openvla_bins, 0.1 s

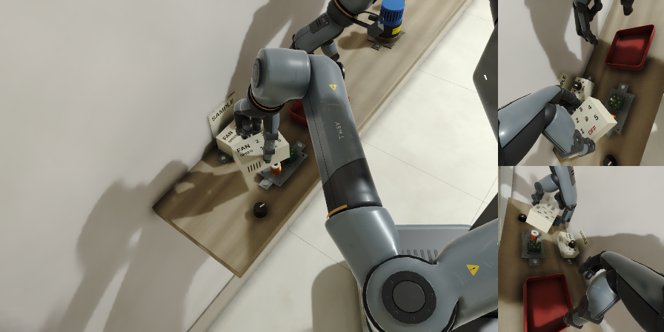R 140 -207 911, 10 57 82, -99 14 2, 74, tips 17 1 124, 28 92 125, 6 92 125, -13 40 67. L 21 -40 803, 1 81 58, 39 53 -75, 53, tips 16 -10 124, 27 -80 125, 6 -79 125, -13 -42 57. Base. Camera 737, -9 -58 -81

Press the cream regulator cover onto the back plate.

128 128 128 128 128 128 197 128 128 128 128 128 128 128 128 128 128 128 128 137 124 132 126 116 111 100 128 128 128 128 128 128 128 128 128 128 128 128 128 128 128
